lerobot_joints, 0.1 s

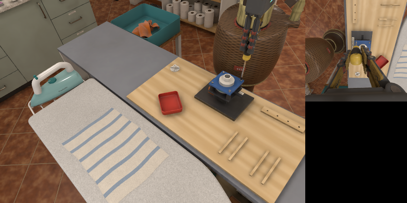R joints -3 -6 24 99 1 63 110, 504 26 290, 0 1 -100, 95 -30 -1, 31. Torso joints 247. Camera 1192 33 747, -56 -35 -75, -41 90 -12
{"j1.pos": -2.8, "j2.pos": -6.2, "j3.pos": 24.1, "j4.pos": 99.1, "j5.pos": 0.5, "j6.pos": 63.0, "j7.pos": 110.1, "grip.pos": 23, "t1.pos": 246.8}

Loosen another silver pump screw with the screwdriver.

{"j1.pos": -2.8, "j2.pos": -6.1, "j3.pos": 24.4, "j4.pos": 99.3, "j5.pos": 0.5, "j6.pos": 62.6, "j7.pos": 111.7, "grip.pos": 16, "t1.pos": 246.8}
